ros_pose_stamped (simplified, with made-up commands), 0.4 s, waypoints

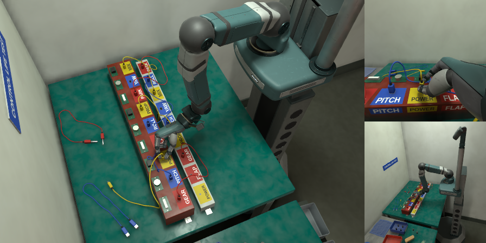R 526 152 101, 40 56 -72, 90 -38 21, 1, tips 14 35 124, 16 57 126, 7 45 65. Base. Camera 689 729 1226, -21 -51 -83, -92 38 0
pose: {position: {x: 0.5262, y: 0.1525, z: 0.1008}, orientation: {x: -0.754, y: -0.543, z: -0.352, w: 0.117}}
gripper: {position: 0.0010}
thumb: {thumb_x: 0.0139, thumb_y: 0.0347, thumb_z: 0.1244}
index: {index_x: 0.0160, index_y: 0.0570, index_z: 0.1255}
middle: {middle_x: 0.0066, middle_y: 0.0445, middle_z: 0.0653}
base: {forward: 0.0000, left: 0.0000, turn_left: 0.000}

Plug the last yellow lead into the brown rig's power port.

pose: {position: {x: 0.5217, y: 0.1496, z: 0.1003}, orientation: {x: -0.754, y: -0.541, z: -0.354, w: 0.118}}
gripper: {position: 0.0000}
thumb: {thumb_x: 0.0153, thumb_y: 0.0408, thumb_z: 0.1226}
index: {index_x: 0.0168, index_y: 0.0509, index_z: 0.1238}
middle: {middle_x: 0.0066, middle_y: 0.0445, middle_z: 0.0651}
base: {forward: 0.0003, left: 0.0000, turn_left: 0.000}
